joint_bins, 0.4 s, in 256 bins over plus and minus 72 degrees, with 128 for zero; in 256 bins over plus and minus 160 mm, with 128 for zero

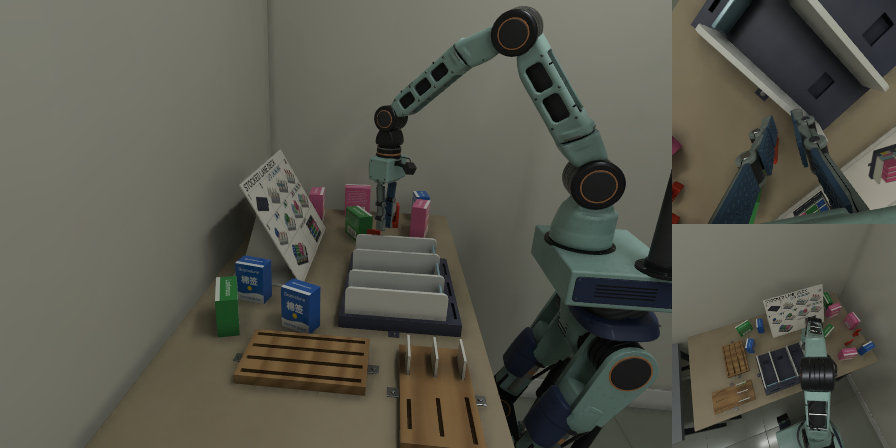R joints 7 28 -18 105 12 49 1, 478 -167 115, 0 1 -100, 52 85 1, 22. Torso joints 391. Base. Camera 477 1084 570, 10 -93 -35, -99 -11 2

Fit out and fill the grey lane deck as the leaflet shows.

142 139 133 109 127 136 101 40 128 128 128 128
